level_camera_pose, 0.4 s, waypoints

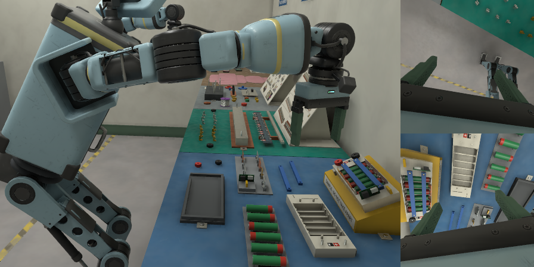R 262 245 710, -1 100 0, -92 -1 -38, 102. L -113 185 1603, 0 100 0, 16 0 -99, 110. Base. Camera 1257, 1 32 95, 100 -2 0
R566561428499600500408499462102 L472546651500600500516500401110 B500500500

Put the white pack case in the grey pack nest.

R569602421499600500400499497102
